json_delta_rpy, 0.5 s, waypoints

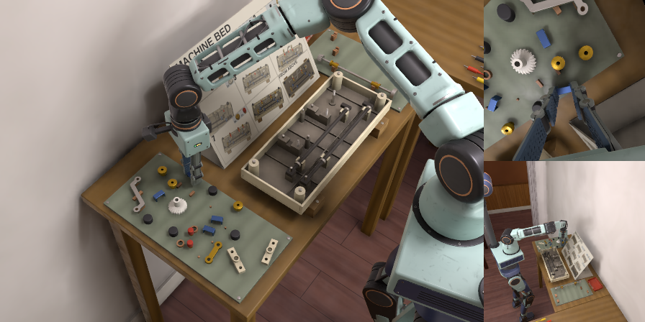R 585 -7 27, 1 0 -100, 81 -58 0, 24. Base. Camera 160 663 1093, 25 -56 -79, -92 -40 -1

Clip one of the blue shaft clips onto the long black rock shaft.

{"arm": {"position": {"x": -21.7, "y": -10.6, "z": 65.7}, "rotation": {"roll": -0.1, "pitch": -0.1, "yaw": 3.6}, "grip": 0.00}, "base": {"forward": -0.2, "left": -0.2, "turn_left": 0.0}}
